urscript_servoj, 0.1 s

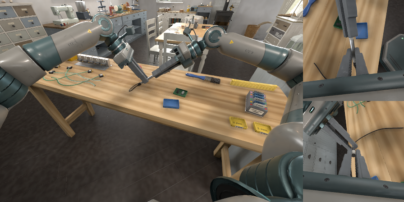R joints 98 75 -84 116 -58 52 -157, 570 -260 150, 34 74 -58, 36 -67 -65, 11. L joints 97 1 -79 68 -62 78 -47, 590 -214 122, -24 -52 -82, -91 42 0, 10. Torso joints 547. Camera 132 -38 419, 68 -31 -66, -42 -91 0
servoj([1.7183, 1.3064, -1.4577, 2.0211, -1.0047, 0.9101, -2.7365]) # right
rq_move(233) # right
servoj([1.6926, 0.0190, -1.3794, 1.1908, -1.0874, 1.3609, -0.8117]) # left
rq_move(234) # left
set_torso([0.547])

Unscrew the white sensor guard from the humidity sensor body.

servoj([1.7170, 1.3071, -1.4574, 2.0190, -1.0019, 0.9110, -2.7398]) # right
rq_move(203) # right
servoj([1.6927, 0.0193, -1.3792, 1.1909, -1.0875, 1.3622, -0.8141]) # left
rq_move(255) # left
